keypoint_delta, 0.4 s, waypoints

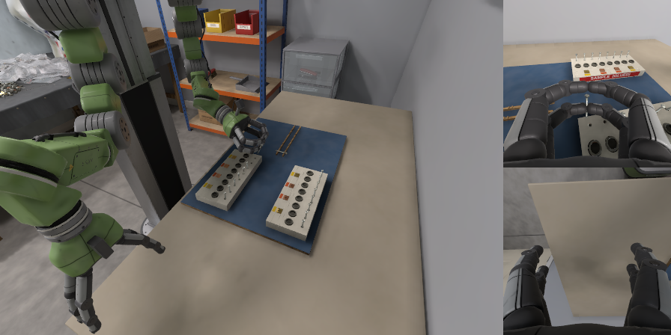R -249 425 186, 16 98 -8, 45 0 90, 126, tips 18 -74 147, 18 74 147, -18 74 147, -18 -74 147. L 21 424 592, 74 37 -57, -61 -1 -79, 0, tips 18 7 130, 18 -6 130, -18 -7 131, -18 7 131. Base. Camera 516, -2 66 75, 100 3 0

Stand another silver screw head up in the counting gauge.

R500500500 L468536489505439482507439481t500499499i500502499m500503498r500497498 B500500500
